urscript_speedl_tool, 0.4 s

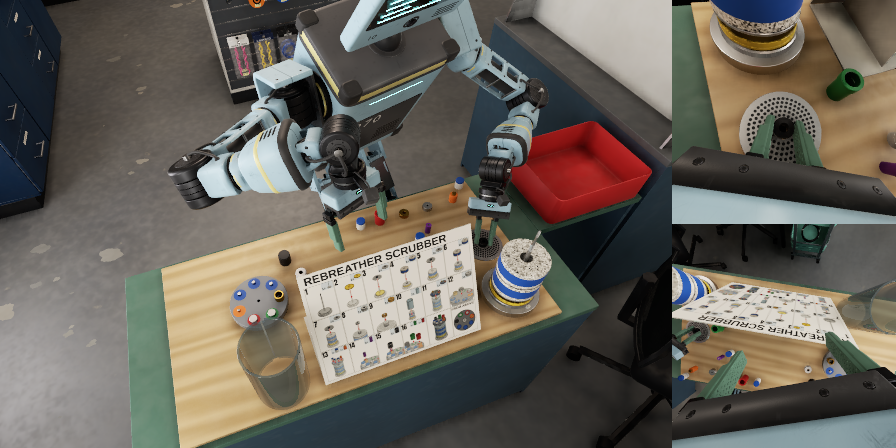R 18 709 554, 16 97 -20, -75 0 -66, 110. L 382 1052 765, -12 77 -63, -98 0 18, 27. Base. Camera 1084, -4 78 62, 100 5 0

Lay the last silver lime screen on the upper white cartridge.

speedl(in_tool([0.000, 0.000, 0.000, 0.00, 0.00, 0.00]), a=5) # right
rq_move(0) # right
speedl(in_tool([0.135, -0.003, -0.156, 0.15, 0.00, -0.17]), a=5) # left
rq_move(215) # left
set_base([0.000, 0.000, 0.000])
